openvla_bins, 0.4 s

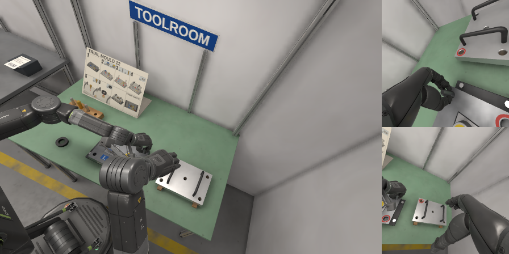R -113 142 558, -19 57 80, 66 -52 53, 96, tips 15 -12 123, 21 106 124, 4 106 125, -13 107 122, -28 104 102. L -250 125 909, -22 55 80, -85 30 -44, 9, tips 15 -33 125, 24 -56 126, 6 -59 126, -10 -42 56, -22 -42 51. Base. Camera 927, 19 -57 -80

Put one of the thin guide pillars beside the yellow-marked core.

128 128 128 128 128 128 255 128 128 128 128 128 128 128 128 128 128 128 128 128 128 128 120 97 103 128 128 128 29 127 129 128 128 128 127 128 127 128 128 128 128 128 128 128 128 128 128
